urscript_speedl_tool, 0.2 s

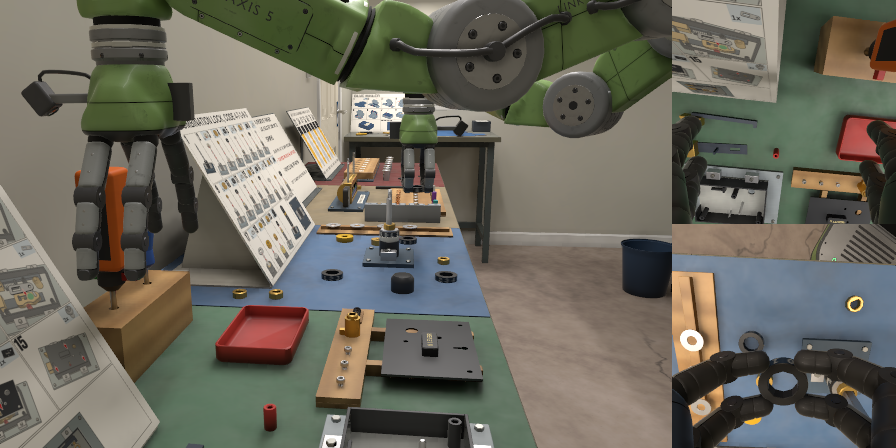R 152 195 1090, 0 100 0, -5 0 -100, 16, tips 19 -17 130, 18 15 130, -18 16 130, -18 -16 131. L -169 129 497, 0 100 0, 4 0 100, 126, tips 18 74 147, 18 -74 147, -18 -74 147, -18 74 147. Base. Camera 306, 0 23 97, 100 1 0

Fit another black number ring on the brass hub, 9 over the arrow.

speedl(in_tool([-0.096, 0.099, -0.084, -0.01, 0.00, -1.63]), a=5) # right
rq_move(230) # right
set_thumb([0.000, 0.000, 0.000]) # right
set_index([0.000, 0.000, 0.000]) # right
set_middle([0.000, 0.000, 0.000]) # right
set_ring([0.000, 0.000, 0.000]) # right
speedl(in_tool([0.000, 0.000, 0.000, 0.00, 0.00, 0.00]), a=5) # left
rq_move(0) # left
set_thumb([0.000, 0.000, 0.000]) # left
set_index([0.000, 0.000, 0.000]) # left
set_middle([0.000, 0.000, 0.000]) # left
set_ring([0.000, 0.000, 0.000]) # left
set_base([0.000, 0.000, 0.00])
